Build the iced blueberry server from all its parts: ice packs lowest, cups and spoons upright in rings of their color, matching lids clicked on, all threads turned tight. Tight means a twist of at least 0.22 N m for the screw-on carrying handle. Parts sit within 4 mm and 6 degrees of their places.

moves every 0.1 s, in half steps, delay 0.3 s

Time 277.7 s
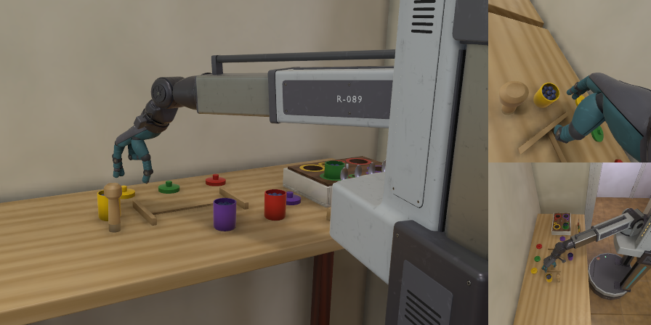C515 R431594550501600501414500551067t515507622i524589623m506589623r491531578l482532570e475541525

hold
R503498502
R502500501
hold
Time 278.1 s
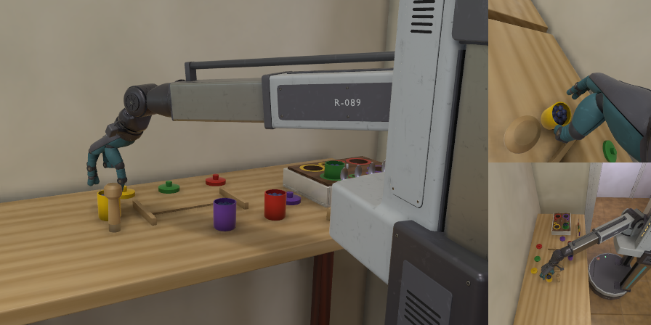C515 R422597547500600500414500551067t515507622i524589623m506589623r491531578l482532570e469543523

hold
R502498504
hold
R502498504
hold
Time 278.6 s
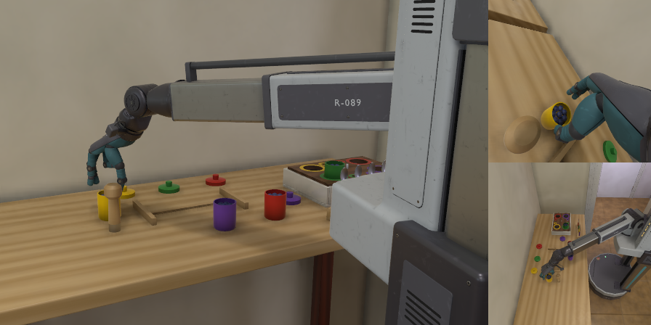C515 R422597547500600500414500551067t515507622i524589623m506589623r491531578l482532570e469543523

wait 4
R501518503
R502536504t500502500m500498500
R503538502t500506500i500497500m500495500
R502530501
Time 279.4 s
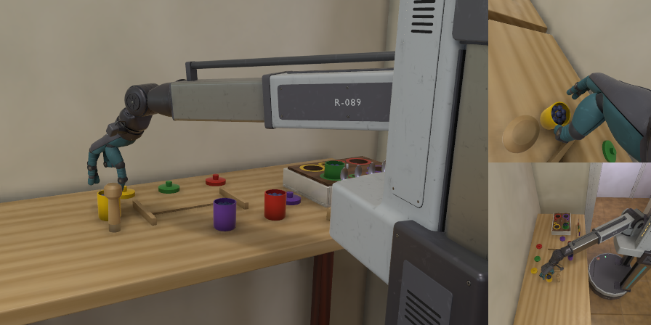C515 R422598548500600500414500551067t515507622i524589623m506589623r491531578l482532570e469545524

R502518501t500504500i500496500m500495500
Ri500495500m500495500
Ri500495500m500495500
Rt500501500i500495500m500494500
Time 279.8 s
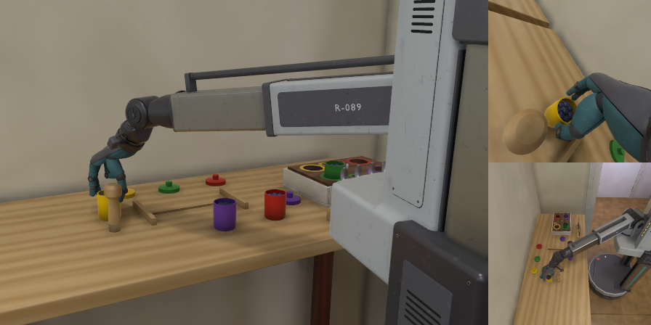C515 R422605548500600500414500551059t515511622i524586623m506584623r491531578l482532570e469550524

Rt500502500i500495500m500494500
Rt500503500i500495500m500494500
Rt500504500i500495500m500494500
R501500503t500499500i500495500m500499500
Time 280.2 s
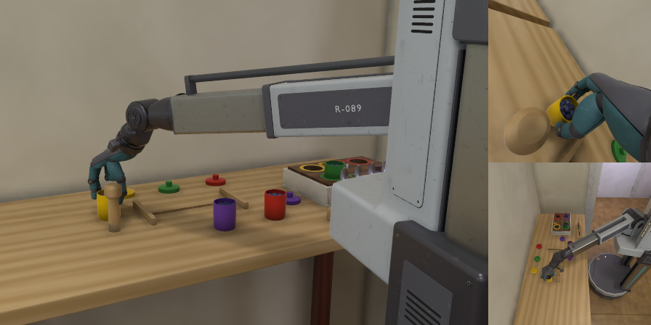C515 R422605548500600500414500551051t515513622i524581623m506578623r491531578l482532570e469550524

Ri500495500m500500499
Rt500502499i500499500m500497499
R502500501t500509499i499499500m500494499r500500499l501500500
Rt501513498i499497500m500492499r500499496l501499497
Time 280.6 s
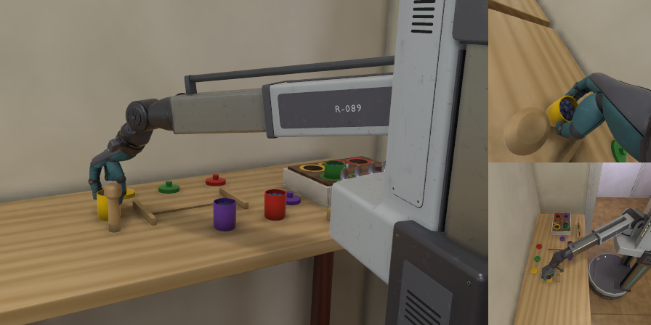C515 R422605548500600500414500551048t515512623i524575623m506576624r491531578l482532570e469550524

Rt501515498i499494499m500492498l502499496
Rm500492498r500499496
R502496504t501515498i500493499m500490498r500499496l502499496
R517478510r500499496l501499496
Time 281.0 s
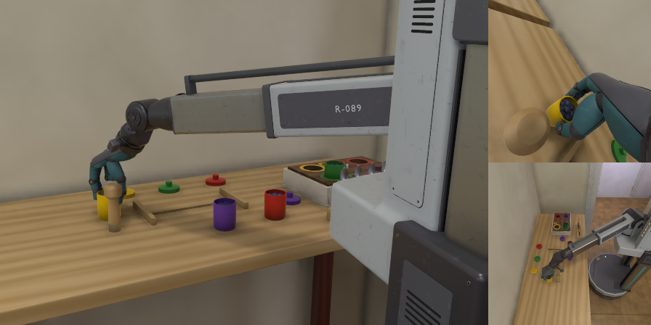C515 R422605548500600500414500551045t515514622i524575623m506575623r491531576l482532567e469550524

R537458519r500499496
R565458531r500499496l501499496
R586470543r500499496
R595478548
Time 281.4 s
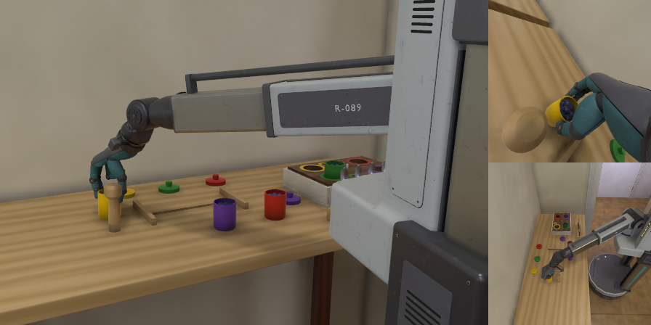C515 R425602549500600500414500551045t515514622i524574623m507574624r492530573l484530563e473546525

R595482548r500499496l500501498
R597486548
R597490548r500500496
R596490549l500501499
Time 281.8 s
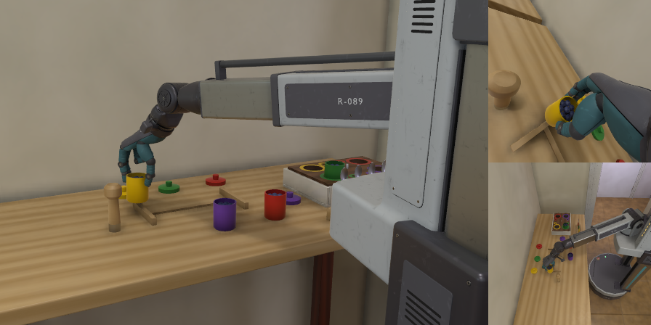C515 R443595558499600500414499551045t515514622i524574623m507574624r492528569l484530560e491542532

R595490548
R596490549r500500497
R597490548
R597488548
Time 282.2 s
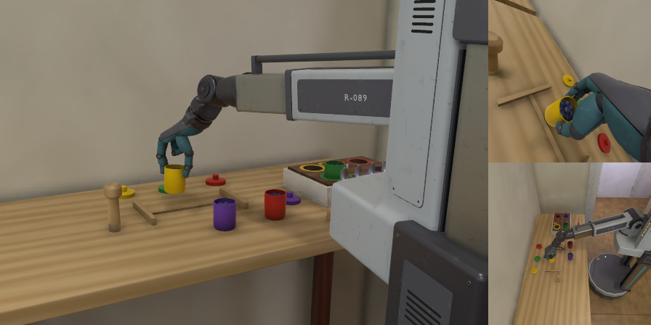C515 R464593569499600500414499551045t515514622i524574623m507574624r492528566l483531557e510540540

R596488549
R596490549
R596490549
R597490548
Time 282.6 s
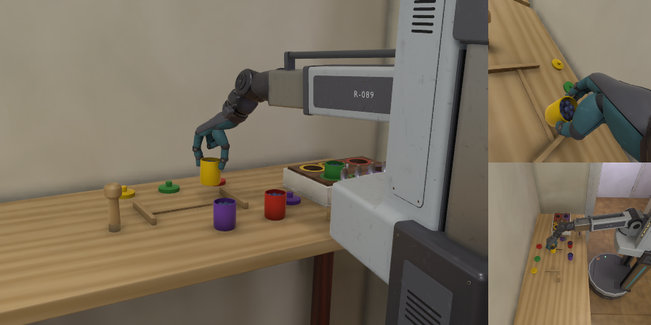C515 R485591579499600500414499551045t515514622i524574623m507574624r492528565l483531557e528538548

R597490548
R596488549
R596488549
R596488549
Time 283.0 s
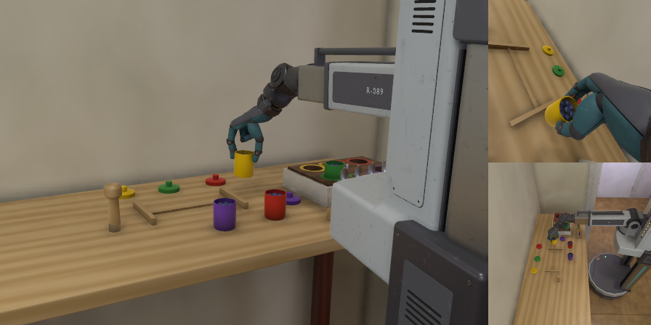C515 R506588589499600500414499551045t515514622i524574623m507574624r492528565l483531557e545536557

R596490549
R596492547
R594496546
R579504539
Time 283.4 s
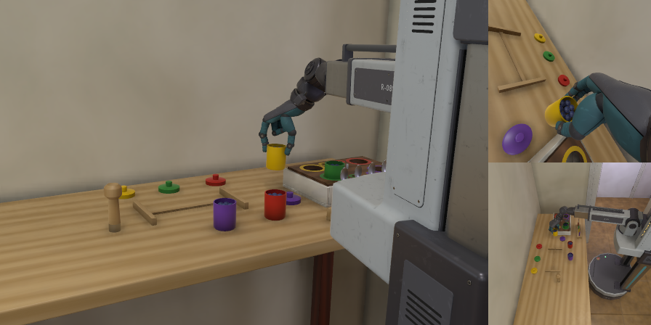C515 R527586600499600500414499551045t515514622i524574623m507574624r492528565l483531557e562534566

R561512531
R534510517
hold
hold
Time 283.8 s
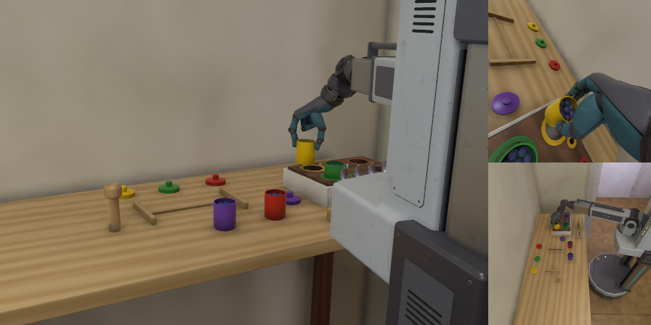C515 R546586609499600500414499551045t515514622i524574623m507574624r492528565l483531557e577535574

hold
hold
hold
hold
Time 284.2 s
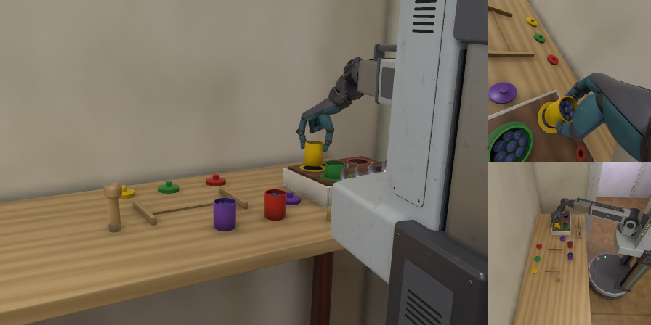C515 R548587610500600500414500551045t515514622i524574623m507574624r492528565l483531557e577535575

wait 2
R499510502504500498500
R497522501507500495500
R498528499505500496500
R500530500
R501530503
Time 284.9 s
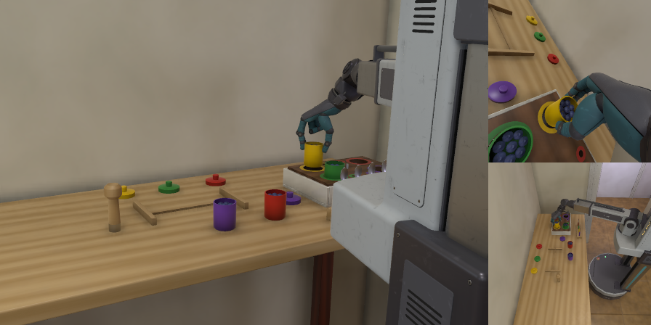C515 R548589611501600503414500552045t515514622i524574623m507574624r492528565l483531557e576537573

R501526503
R500516500
R500506500
hold
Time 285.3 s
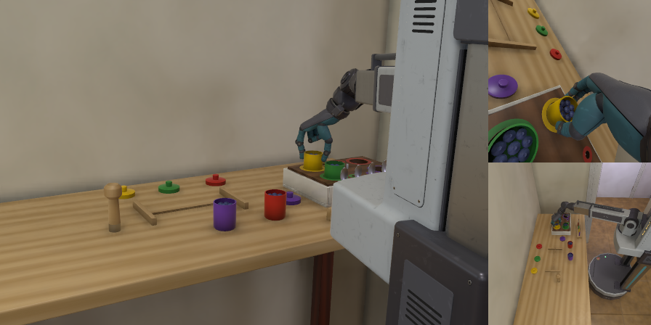C515 R548596611502600503414500551045t515514622i524574623m507574624r492528565l483531557e576542573

hold
Rt500508499i499497500m500495499
R502502501500502500500t499500500i500501500m500501500r500500501
Rt500499500r500500501
Rr500500499
Rt500499500i500501500m500501500r500500499
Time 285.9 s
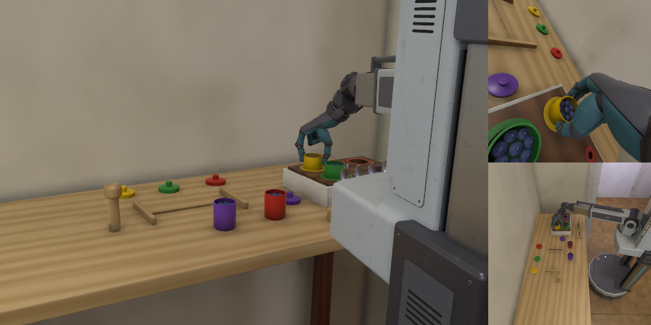C515 R548596610502600503415500552046t515513622i524575623m507574624r492528565l483531557e576543573

Rt500498500
R499500502t500495500i500506500m500505500r500500501
Rt500493499i500509500m500511499r500500503l499501504
Rt500495499i500509500r499503507l499500506
Rt500499500m500506499r499502507l499500510
R502496501t500502500l500500506
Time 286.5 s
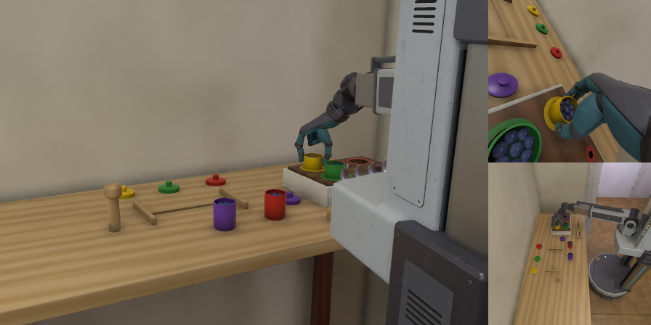C515 R548596610502600503415500552061t515507622i524582623m507583624r492528567l483532559e576543573

R502474501t500503500r500501503
R496454500i499498500m500498500r500501504l500501505
R470458496500502500500t500504500i499495500m500495500r500501504l500501505
R441472491500504500500t500507500i500492500m500492500
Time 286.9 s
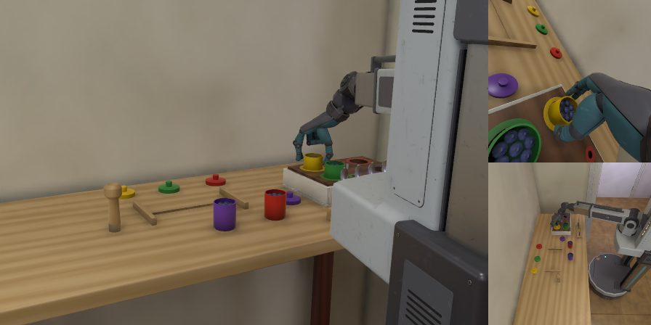C515 R548594610502600503415500552063t515508622i524586623m507586623r491530574l482531566e576541573

R418492486500504500500t500510500i500490500m500490500
R405504484499504502500t500510500i500489500m500489500
R401512484499506502500i500495500m500495500
R400512485499506502500t500505500i500495500m500495500
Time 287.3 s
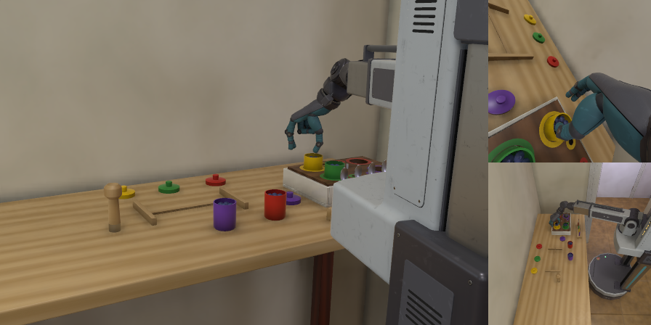C515 R536588608502600503416500554049t515514622i524578623m507579623r491531578l482532570e566536570

R399512483499506502500t500505500m500497500
R399514483499506502500t500496500i500497500
R401514484499506502500t500503499i500495499m500495499r500499497l501500499
R401512484499506502500t500502500i500500499m500499500r500500499l500500501
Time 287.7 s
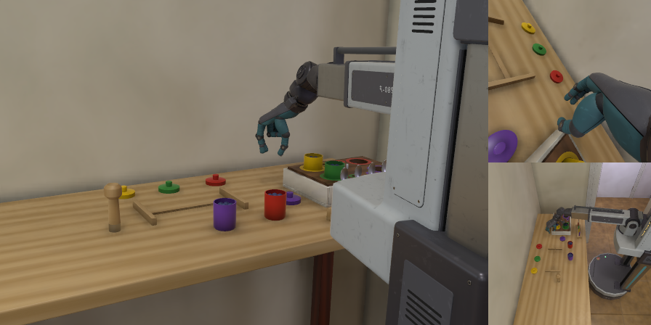C515 R514590604502600502418501558034t515522622i524571623m507571623r491531578l482532570e547538567

R401510484499506502500i500499500m500499500
R401510484501506503500t500506499i500499500m500498499r500500498l500500499
R401512484501506503500t500501500i500501501m500501500r500500501l500501501
R401512484499504502500
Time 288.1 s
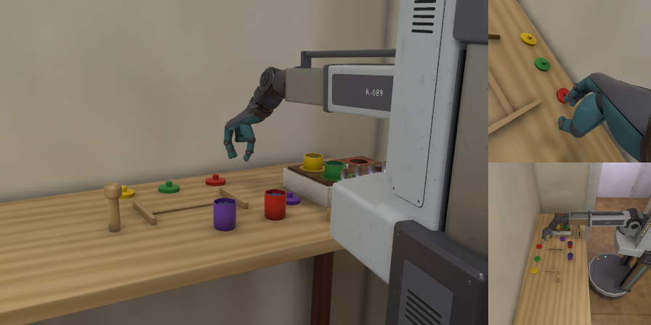C515 R492593600502600501421501562030t515524622i524569622m507569623r491531578l482532570e527540564

R401512484499504502500r500500501
R401512484499506502500i500501500
R401510484499506502500
R401510484499506502500
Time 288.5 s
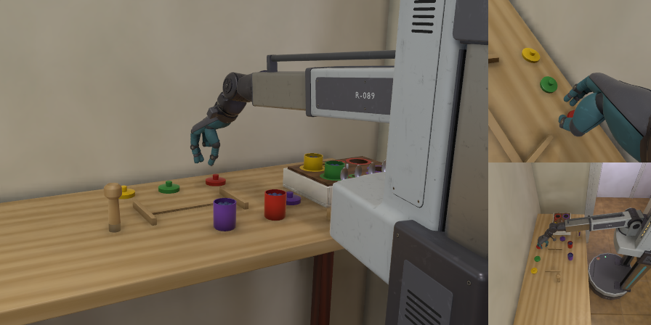C515 R469596596502600501424500565029t515525622i524570623m507569623r491531579l481533570e508542561

R402512482501506503500
R402514482501506503500
R402516485499506502500
R407520485499504502500
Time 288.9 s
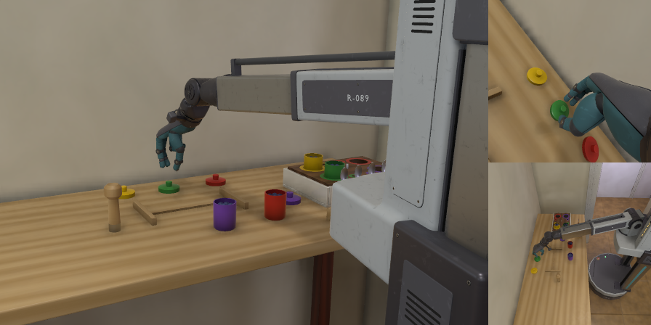C515 R447599592501600501427500568030t515525622i524570623m507569623r491531578l481533571e487545558

R420524486499504502500
R439524490
R468514495501502503500
R493504500
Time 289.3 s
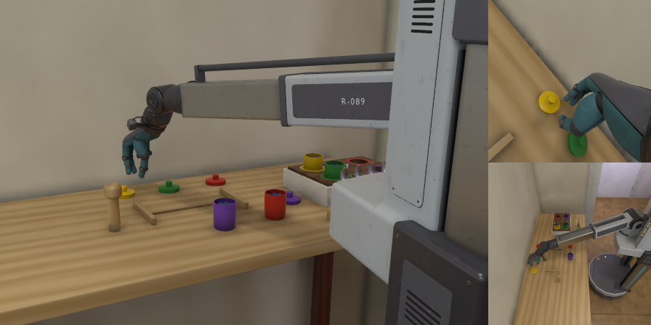C515 R425604588501600500430501571030t515525622i524570623m507569623r491531578l481533571e468549555

hold
R502500501500500500500
hold
hold
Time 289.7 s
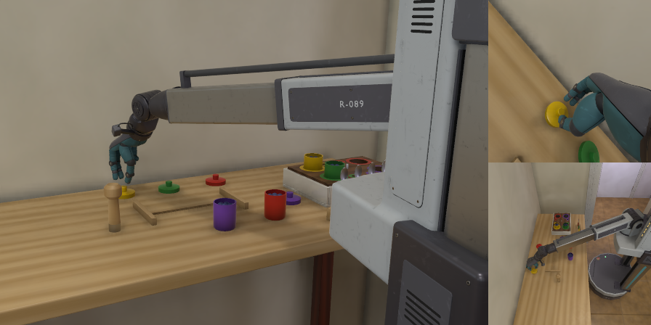C515 R422605587500600500431500572030t515525622i524570623m507570623r491531578l481533571e464551554

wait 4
R502498501
hold
R502498501
hold
hold
R503514502
R505528503t500502500i500497500m500499500
R503530502t500505500i500493500m500496500
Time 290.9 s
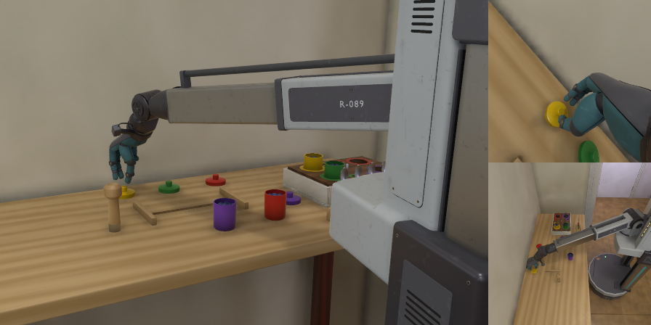C515 R422605587500600500431500572030t515525622i524570623m507570623r491531578l481533571e464551554

R502526501
R502516501t500504500i500493499m500496500
Rt500504500i500494499m500495500
hold
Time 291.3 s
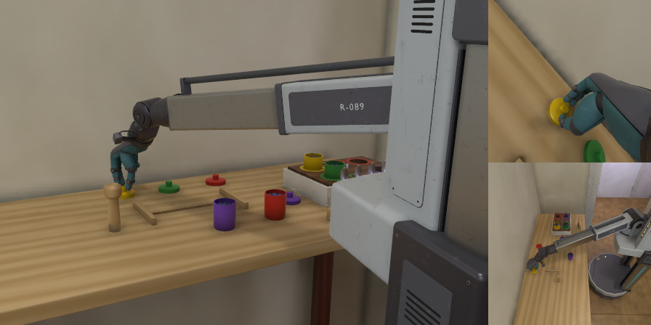C515 R423611587500600500431500572022t515529622i524565623m507567623r491531578l481533571e464556554

R502500501t500504500i500501500m500495500
Rt500504500m500495500
Rt500504500m500495500
Rt499505500m500501500
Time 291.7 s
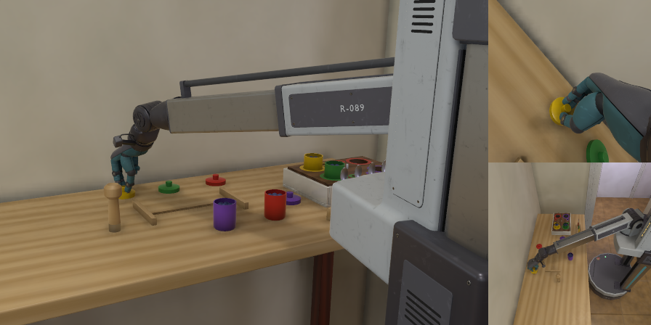C515 R423612587500600500431500572014t515532622i524561623m507562623r491531578l481533571e464557554

Rt500503499i500497500m499498499r500500499l501500500
Rt500507497i499495499m499495498r500499496l501499498
Ri499495499m499493497l502499496
Rt500507498i499496499m500493498r500499496
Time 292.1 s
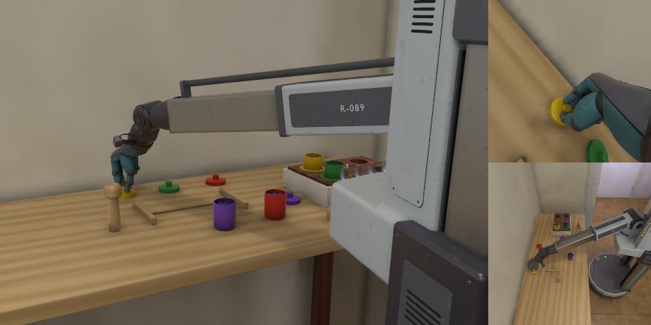C515 R423612587500600500431500572012t515535622i524562623m506561623r491531578l482533570e464557554

Rt500505499i500498500m500496499r500499496l502499496
R503496502r500499496l501499496
R520478505r500499496
R542458508500502500500r500499496
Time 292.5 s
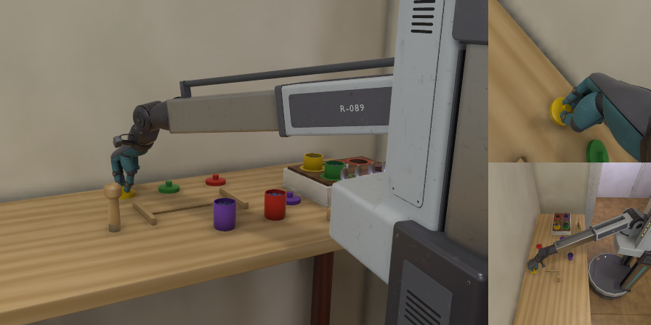C515 R423612587500600500431500572011t515534622i524560622m506560623r492530574l483531565e464557554

R572456512500504500500
R594462518500506500500
R603468518500506500500
R604472519498506499500t500507498m500496498r500500497l501501500
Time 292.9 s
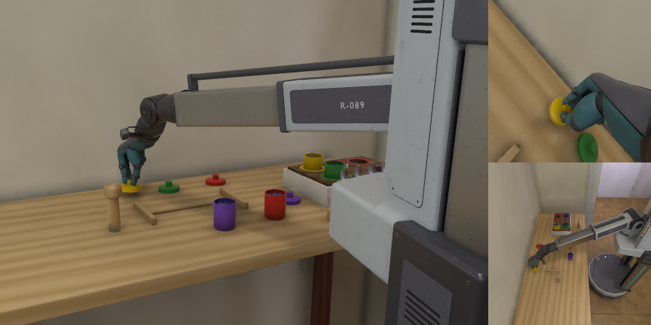C515 R432605589500600500432500573011t515534622i524560622m506560623r492529571l483530563e472551555

R604474519498506499500m500495498l501501499
R604474519500506500500t500509497i499497499m500494498r500500497l501500498
R604474519500506500500r500500496
R604476519499506497500
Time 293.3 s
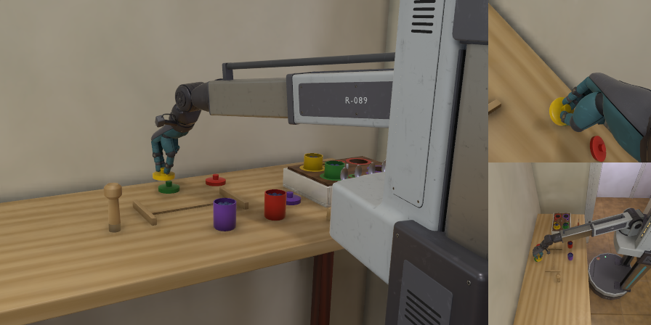C515 R457598593499600500436500576010t515534622i524560622m506559623r492529570l483531561e492545556

R602476520499506497500l500500499
R603474521500506500500
R604474519500508500500t500507498r499500497
R604474519t500506498i500498500m500495498r499500498l501500501
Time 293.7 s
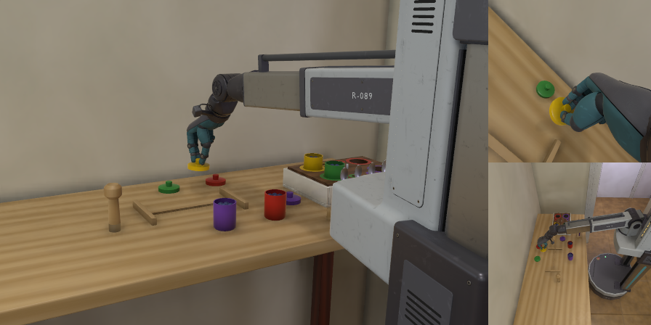C515 R477593597500600500439500579010t515534622i523560622m506559623r492529567l483531560e512540557

R604474519500506500500t500507498i500497500r500500499
R604476519500508500500i500498500l501500502
R604476519499506497500i500497500
R604474519499506497500t500508497m499494497
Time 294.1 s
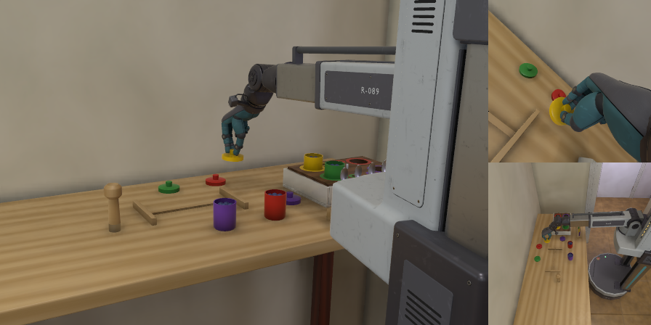C515 R500587601499600500442499582010t515534622i524560622m507559623r492529566l483531559e531535559

R604476519500506500500t500509497l501501501
R604478519500506500500r499500498l501501500
R604480519499508497500
R602484520499508497500
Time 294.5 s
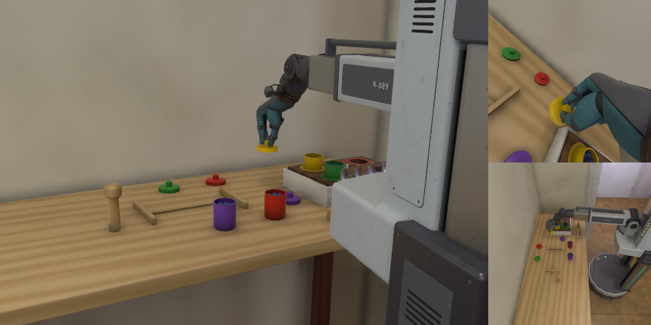C515 R522582605499600500446499584010t515534622i524559622m506559623r492529567l483531560e550531560

R589492518
R573502515500504500500
R541504510
hold
